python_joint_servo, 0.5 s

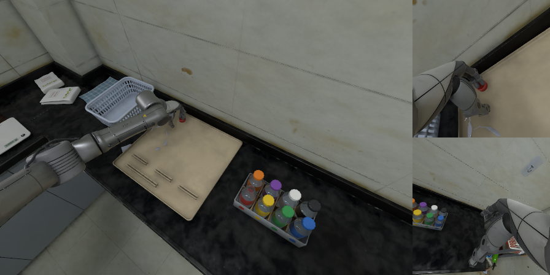R joints 81 56 -44 100 -113 96 -126, 630 -151 1207, 0 0 -100, 100 0 0, 104, tips 9 -10 133, 25 112 135, 7 113 135, -11 113 131. L joints 26 51 -18 60 42 -48 22, 677 670 789, 1 1 -100, -93 -37 -1, 51, tips 13 -17 134, 26 -84 135, 7 -86 135, -11 -43 71. Torso joints 746. Base. Camera 451 71 1470, 33 50 -80, 81 -58 -3
right.servo_j([1.419, 0.984, -0.764, 1.749, -1.972, 1.682, -2.197])
right.gripper.move(0.104)
right.move_thumb(0.009, -0.010, 0.133)
right.move_index(0.025, 0.112, 0.135)
right.move_middle(0.007, 0.113, 0.135)
right.move_ring(-0.011, 0.113, 0.131)
left.servo_j([0.457, 0.898, -0.306, 1.047, 0.733, -0.831, 0.375])
left.gripper.move(0.051)
left.move_thumb(0.013, -0.017, 0.134)
left.move_index(0.026, -0.084, 0.135)
left.move_middle(0.007, -0.086, 0.135)
left.move_ring(-0.011, -0.043, 0.071)
torso.move(0.746)
base.move(0.000, 0.000, 0.000)

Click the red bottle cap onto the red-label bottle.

right.servo_j([1.419, 0.982, -0.766, 1.746, -1.975, 1.681, -2.198])
left.servo_j([0.389, 0.925, -0.305, 1.146, 0.729, -0.851, 0.436])
left.gripper.move(0.049)
left.move_index(0.026, -0.083, 0.135)
left.move_middle(0.007, -0.083, 0.136)
left.move_ring(-0.011, -0.044, 0.071)
